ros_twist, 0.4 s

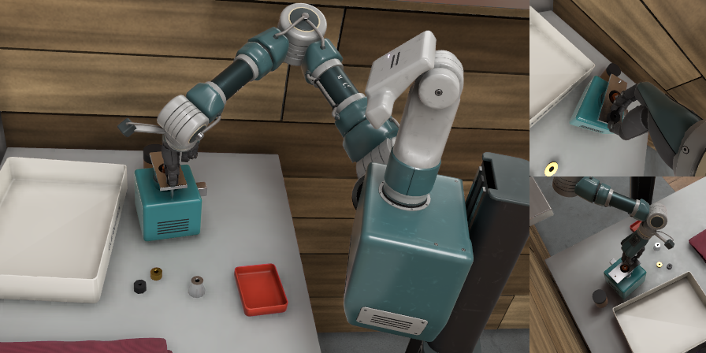R 493 -216 171, -1 1 -100, 33 -94 -2, 18, tips 16 26 124, 23 60 125, 7 60 124, -10 42 56, -22 41 51. Base. Camera 183 781 953, 9 -80 -59, -98 -19 11

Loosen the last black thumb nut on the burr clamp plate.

twist: {linear: {x: 0.006, y: 0.008, z: 0.000}, angular: {x: 0.02, y: -0.04, z: 1.95}}
gripper: {position: 0.003}
thumb: {thumb_x: -0.004, thumb_y: -0.006, thumb_z: 0.002}
index: {index_x: 0.001, index_y: 0.005, index_z: 0.002}
middle: {middle_x: -0.001, middle_y: 0.003, middle_z: 0.001}
ring: {ring_x: 0.000, ring_y: 0.000, ring_z: 0.000}
little: {little_x: 0.000, little_y: 0.000, little_z: 0.000}
cmd_vel: {linear: {x: 0.000, y: 0.000}, angular: {z: 0.000}}
